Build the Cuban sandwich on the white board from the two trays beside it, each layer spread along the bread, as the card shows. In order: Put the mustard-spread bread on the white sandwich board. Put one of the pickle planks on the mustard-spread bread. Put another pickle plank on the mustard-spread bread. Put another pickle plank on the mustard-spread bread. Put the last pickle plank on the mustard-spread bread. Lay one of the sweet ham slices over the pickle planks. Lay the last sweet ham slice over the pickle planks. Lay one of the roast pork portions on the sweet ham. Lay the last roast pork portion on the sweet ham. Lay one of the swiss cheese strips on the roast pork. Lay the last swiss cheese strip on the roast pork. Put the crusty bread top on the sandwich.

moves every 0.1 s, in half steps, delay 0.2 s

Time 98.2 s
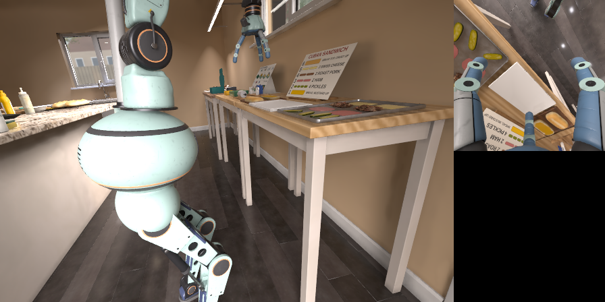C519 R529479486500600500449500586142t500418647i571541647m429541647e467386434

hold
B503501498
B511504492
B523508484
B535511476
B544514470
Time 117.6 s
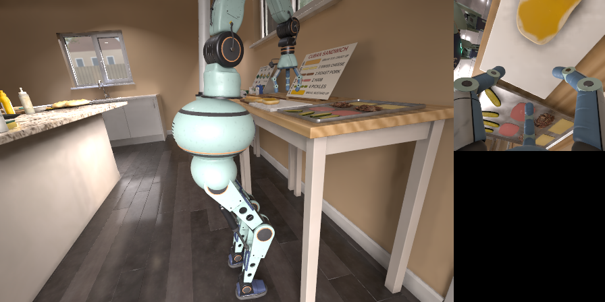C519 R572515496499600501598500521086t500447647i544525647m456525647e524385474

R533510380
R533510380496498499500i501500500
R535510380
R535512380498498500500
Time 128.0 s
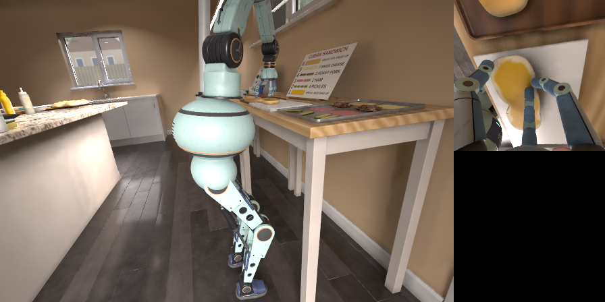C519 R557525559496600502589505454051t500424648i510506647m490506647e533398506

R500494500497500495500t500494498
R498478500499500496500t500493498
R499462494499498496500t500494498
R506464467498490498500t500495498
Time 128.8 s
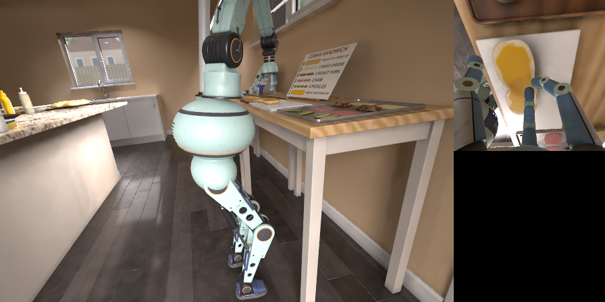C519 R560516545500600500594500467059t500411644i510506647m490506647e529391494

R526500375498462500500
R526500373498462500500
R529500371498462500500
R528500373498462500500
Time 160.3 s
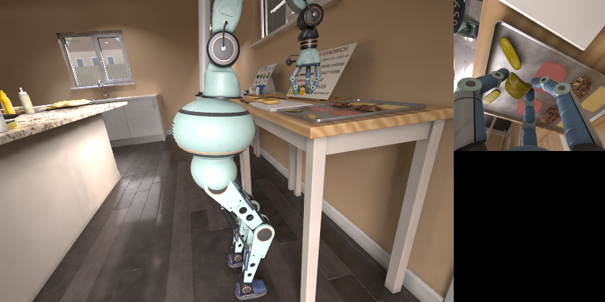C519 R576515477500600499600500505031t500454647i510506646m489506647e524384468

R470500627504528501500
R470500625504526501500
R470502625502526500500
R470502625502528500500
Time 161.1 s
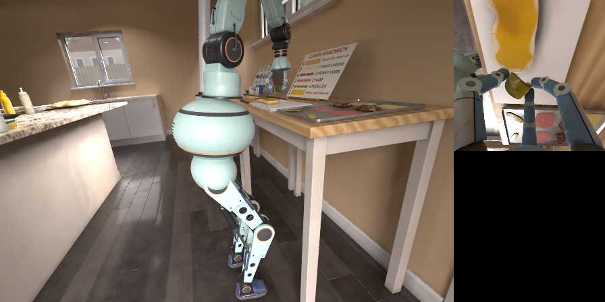C519 R563515531501600499594499465031t500454647i510506646m489506647e527388485

R480526592505518507500
R487546561507510509500
R495548530
R498538510504502503500
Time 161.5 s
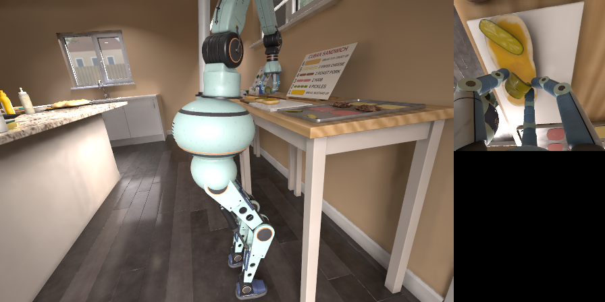C519 R559520548497600501589503454031t500454647i510506646m489506647e531393498

R500522502
hold
hold
hold
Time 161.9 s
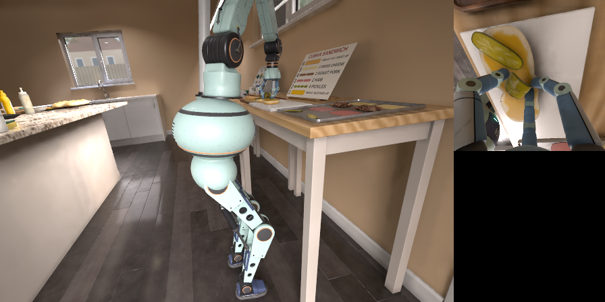C519 R559526549496600502588505453031t500454647i510506646m489506647e534396501

Rt500484500
Rt500490501
Rt500492501
Rt500496501
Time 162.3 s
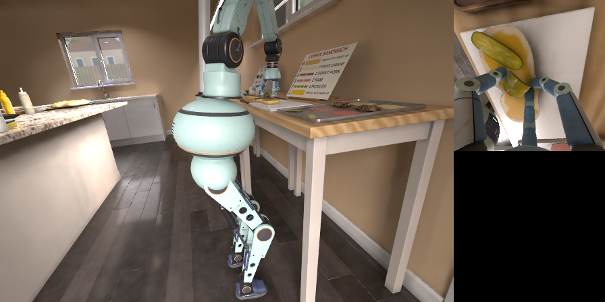C519 R559526549496600502588505454038t500443647i510506646m489506647e534396501

Rt500495501
Rt500495501
Rt500495501
Rt500494500
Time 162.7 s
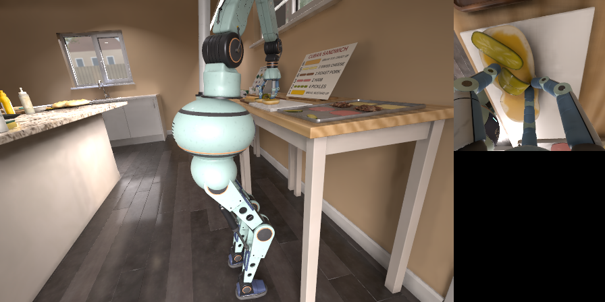C519 R559526549496600502588505454042t500437649i510506646m490506647e534396501

Rt500494500
Rt500493500
Rt500494499
Rt500493499
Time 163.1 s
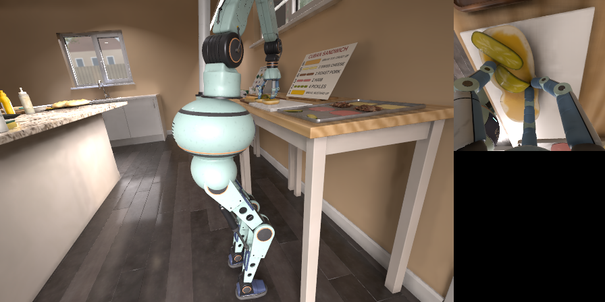C519 R559526549496600502588505454048t500429649i510506646m490506647e534396501

Rt500493499
Rt500494499
Rt500493498
Rt500493497
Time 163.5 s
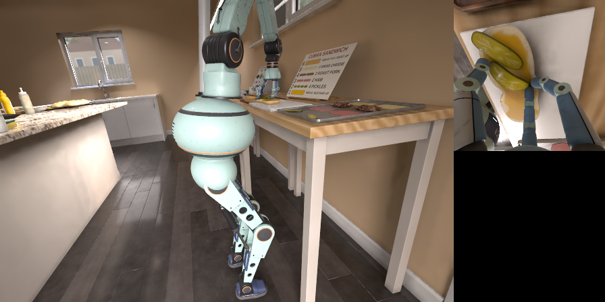C519 R559526549496600502588505454054t500419647i510506646m490506647e534396501

Rt500493497
hold
hold
hold
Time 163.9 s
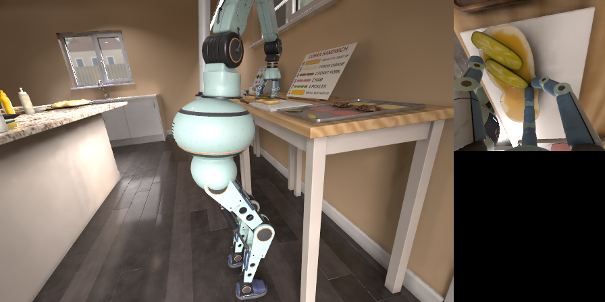C519 R559526549496600502588505454060t500411644i510506646m490506647e534396501

R498498500498500498500
R498496500497500495500
R500496500497500495500
R500482500499500496500
R500462498499498496500
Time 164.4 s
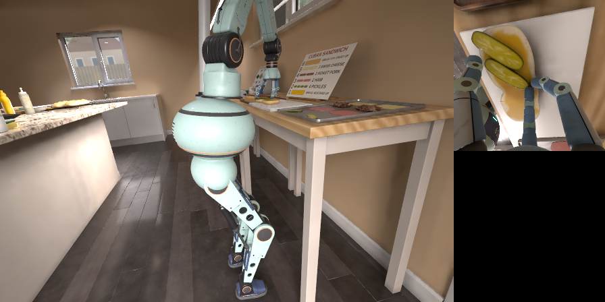C519 R559525549498600501589502454060t500411644i510506646m490506647e533396501

R503458470498484498500
R508470432500466500500
R512484398500450500500
R513494378500440500500
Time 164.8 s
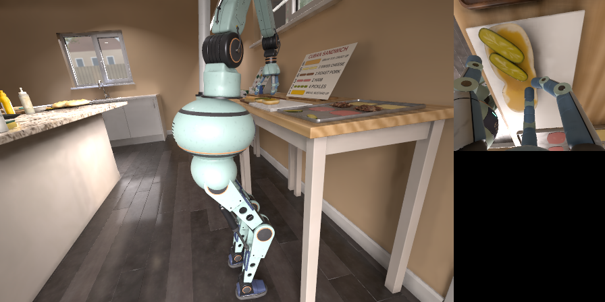C519 R560518542500600500594500465060t500411644i510506646m490506647e529391493

R515498369500436500500
R514500371498436500500
R517500369498434500500
R521500370498434500500
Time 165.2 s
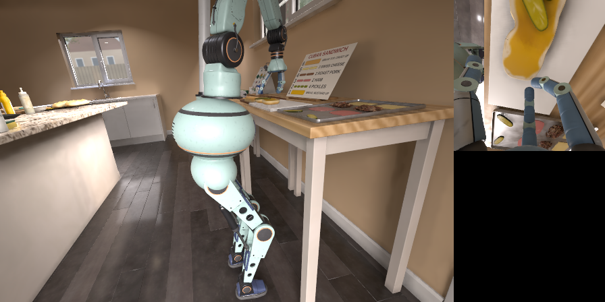C519 R562517518500600501600500505060t500411644i510506646m490506647e524385479

R531500369498434498500
R538500373496434497500
R535500372496434499500
R527500369496432499500
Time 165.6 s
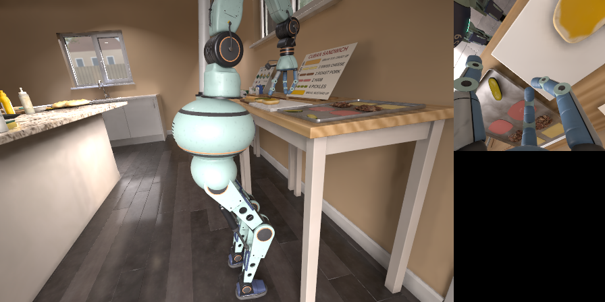C519 R568517490500600502585499552060t500411644i510506646m490506647e521384470

R511500368498434500500
R497502367498436500500
R491516375496444499500
R495532389496454499500
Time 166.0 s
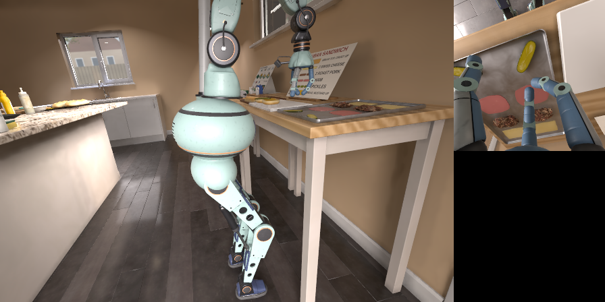C519 R571517462499600502549499587060t500411644i510506646m490506647e522384465

R499540414496468499500
R502540440496482499500
R504526468
R502510490498498500500
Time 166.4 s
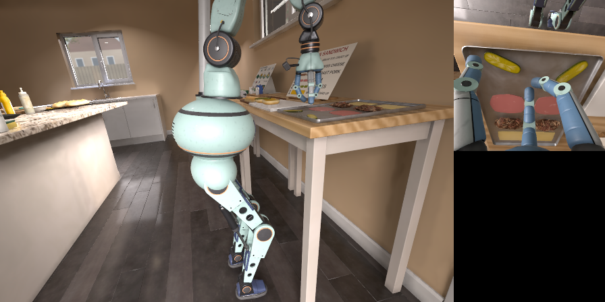C519 R570523440500600501521499598060t500411644i510506646m490506647e531387457

hold
hold
hold
R498518500
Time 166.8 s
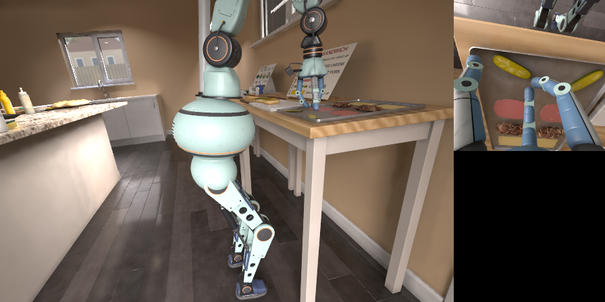C519 R571526438500600500519500598060t500411644i510506646m490506647e533388457

R498536502498498500500
R498538502
R500528502
R500514500
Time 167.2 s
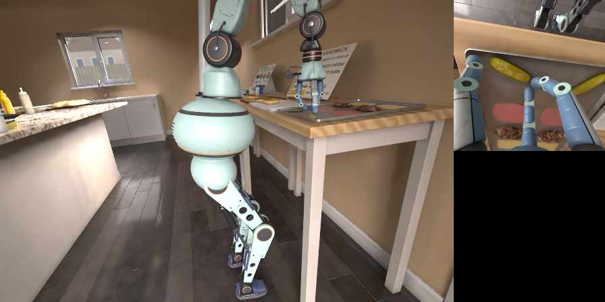C519 R570531438500600499518501598060t500411644i510506646m490506647e538390455

hold
hold
R498504500m499501501
Rm499501502
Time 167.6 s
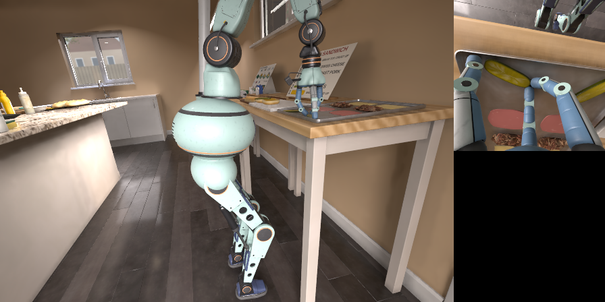C519 R570533438500600499518501598059t500411644i510506646m490506646e540391454

hold
R498504502
R496504501500500502500m498502502
Rm497502502
R498504500m497503502
Rt500506501m499502501
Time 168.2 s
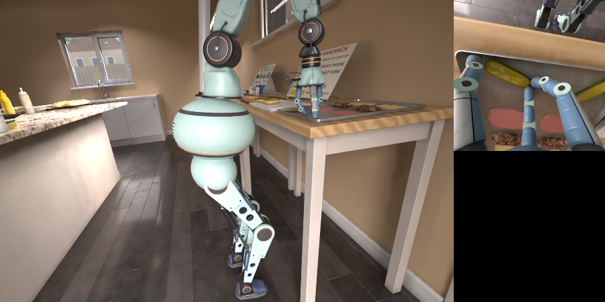C519 R570533438500600499518501598059t500411644i510506646m490506647e539391455

Rt500513505m500501500
Rt500516506
Rt500517504m500501500
Rt500512503
Rt500511502m501500500
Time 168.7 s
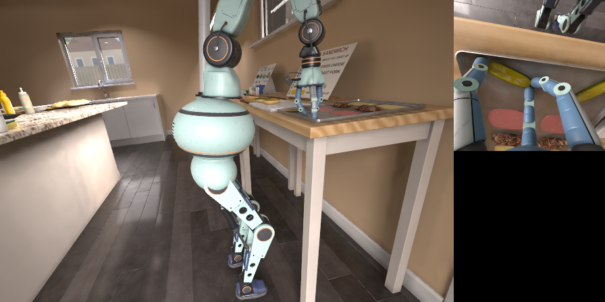C519 R570533438500600499518501598052t500422648i510506646m490506647e540391455

Rt500512501
hold
Rt500507500
Rt500506500m501499500
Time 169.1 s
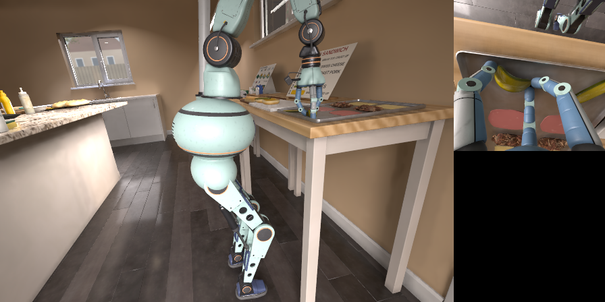C519 R570533438500600499518501598042t500437650i510506646m490506646e540391455

Rm500498501
hold
hold
Rm498500500
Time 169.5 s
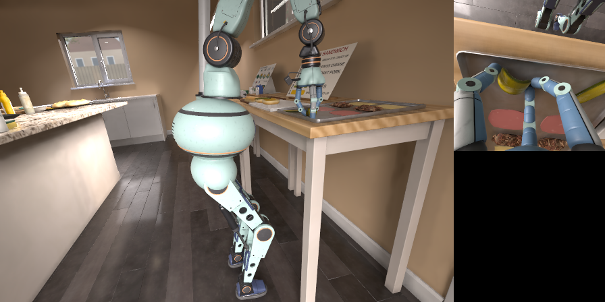C519 R570533438500600499518501598040t500440650i510506646m491506647e540391455

hold
R498496500502500500500m497501499
R500484502m497501500
R500468500t500502500m499500500
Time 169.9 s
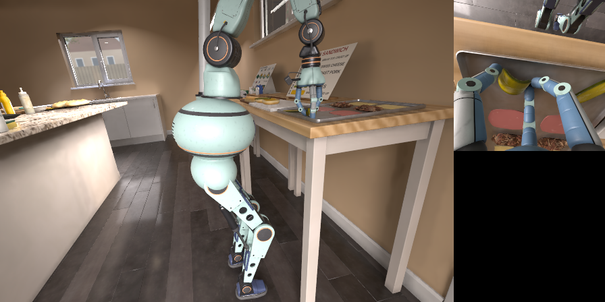C519 R570532438500600499518501598040t500441650i510506646m489506646e539391455

R500460500m501499500
R500474500m502499500
hold
hold
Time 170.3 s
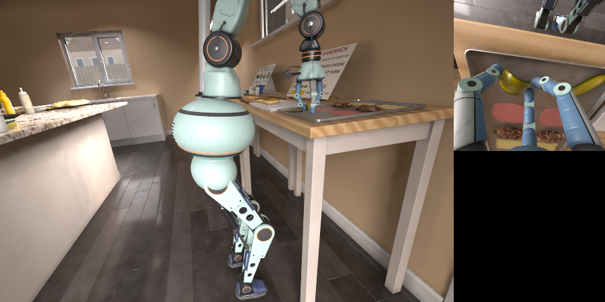C519 R570526438500600499518501598040t500442650i510506646m488507647e533387457

hold
R500498500
hold
R499488504500502500500
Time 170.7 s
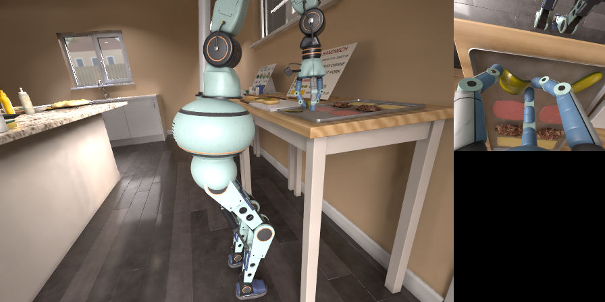C519 R570526438500600500518500598039t500442650i510506646m489506647e533387457

R500468510502506500500
R503456531502516500500
R507456562500532500500
R513468588500546500500
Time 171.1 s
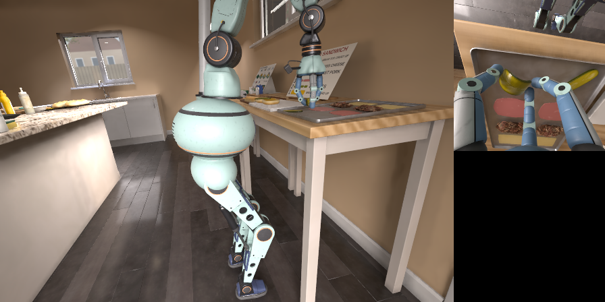C519 R570520441500600500524500597039t500442650i510506646m489506647e527385460

R519486603500556500500
R515498610502562500500
R505502612502562500500
R491500612502560500500
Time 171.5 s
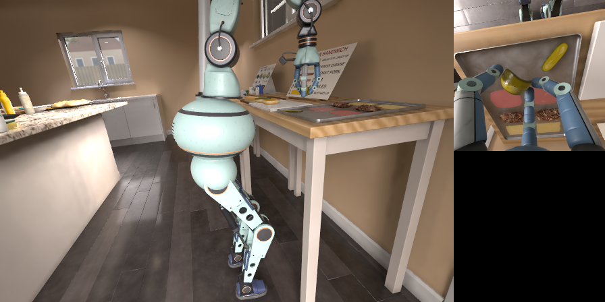C519 R573516462500600499560501580039t500442650i510506646m489506647e522383466

R480500614502562500500
R475502609504562501500
R471502609504560501500
R471502611502560500500
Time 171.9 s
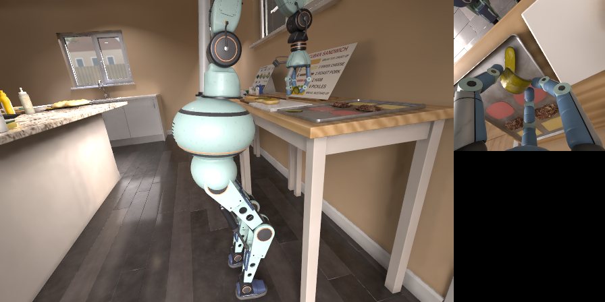C519 R571515484500600499587501550039t500442650i510506646m489506647e521384470

R472502613502562500500
R478502614502562500500
R482502613504562501500
R487502611504560501500
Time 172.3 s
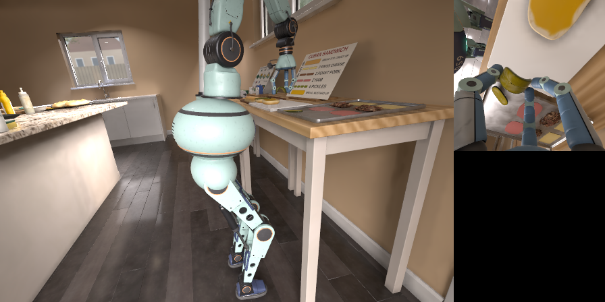C519 R565515508500600499600500506039t500442650i510506646m489506647e523385477

R488502614502560500500
R491516596503550505500
R495540564505530509500
R498550536507514507500
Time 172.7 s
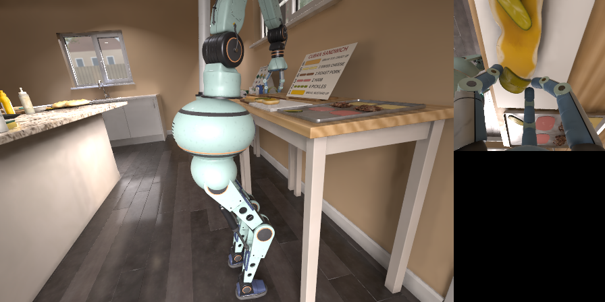C519 R562517534499600500591500459039t500442650i510506646m489506647e528389489

R499544516505504505500
R499526504
R500512500
hold
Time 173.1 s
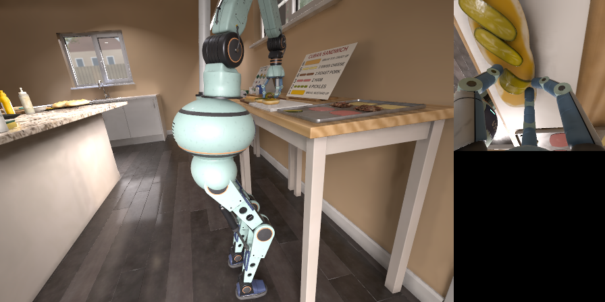C519 R562525539495600502589505454039t500442650i510506646m489506647e534394495

hold
hold
Rt500489497
Rt500489499
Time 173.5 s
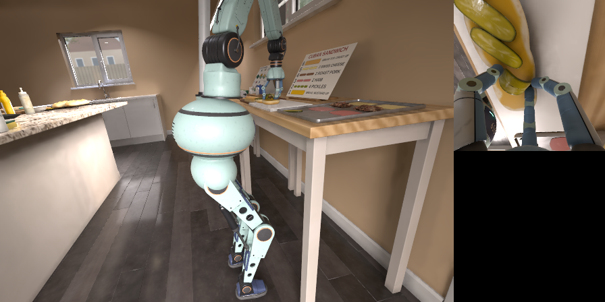C519 R562526539495600503589505454039t500442650i510506646m490506647e534394496

hold
Rt500496500
Rt500495500
Rt500494500
